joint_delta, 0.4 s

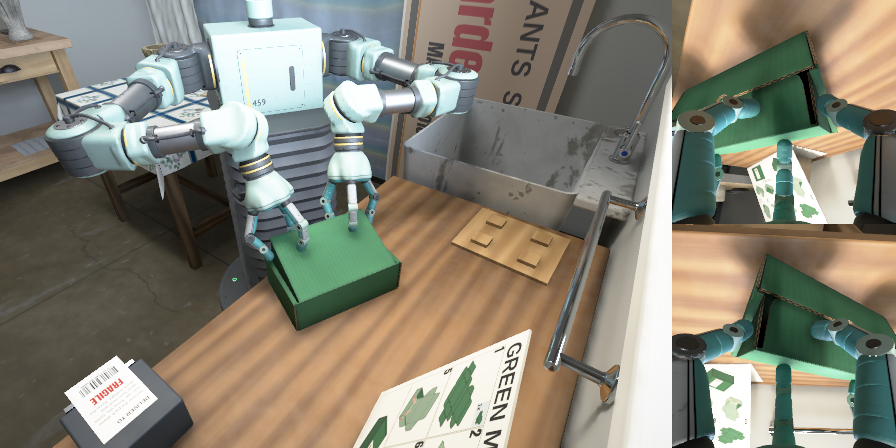R joints 83 35 -82 113 -140 96 135, 528 -94 879, 34 20 -92, -10 98 18, 59, tips 0 -42 146, 34 19 146, -27 15 145. L joints 87 26 -87 116 -147 103 159, 508 48 880, 38 -11 -92, -16 97 -18, 58, tips 0 45 147, 31 -17 145, -27 -15 145. Torso joints 281. Base. Camera 1099 -219 1362, -74 29 -60, 37 93 0

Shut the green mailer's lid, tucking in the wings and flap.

R502489466525439516528502t500501499i501501500m499501500 L509476458507457526514501t500499500i500498500m499499500 B500500500
